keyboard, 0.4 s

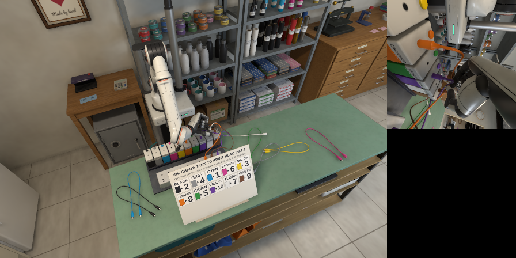R 36 950 886, 81 55 20, -23 -1 97, 0, tips 25 52 154, 26 79 156, 9 64 89, -14 61 79, -31 59 72. Base. Camera 1960, -5 73 69, 100 7 0

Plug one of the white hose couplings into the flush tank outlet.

> f20 i1 l1 thumb 0 1 -1 index 0 -1 -1
